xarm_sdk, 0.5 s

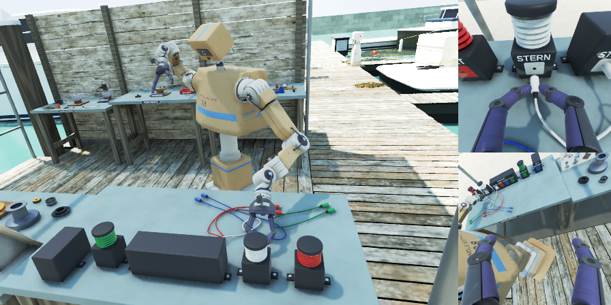R 221 -281 1283, 42 54 -73, 46 -82 -34, 126, tips 0 -74 146, 0 74 147. L 401 672 905, 63 53 -57, 64 -77 0, 9, tips 0 14 146, 0 -12 146. Base. Camera 879 1206 1562, -53 -74 -41, -78 61 -8
right.set_servo_cartesian([220.8, -281.0, 1283.3, -155.2, -36.3, 13.9])
right.set_gripper_position(850)
right.move_thumb(0.0, -74.4, 146.1)
right.move_index(0.0, 73.6, 146.7)
left.set_servo_cartesian([400.5, 671.9, 904.6, -179.5, -55.0, 39.6])
left.set_gripper_position(61)
left.move_thumb(0.0, 13.9, 145.9)
left.move_index(0.0, -11.7, 145.9)
base.move(0.0, 0.0, 0.0)

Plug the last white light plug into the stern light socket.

right.set_servo_cartesian([220.9, -280.7, 1283.3, -155.2, -36.3, 13.9])
left.set_servo_cartesian([414.0, 683.2, 903.1, -179.7, -55.1, 39.4])
left.set_gripper_position(0)
left.move_thumb(0.0, -3.0, 138.3)
left.move_index(0.0, 13.2, 132.7)
base.move(-0.1, 0.0, 0.0)
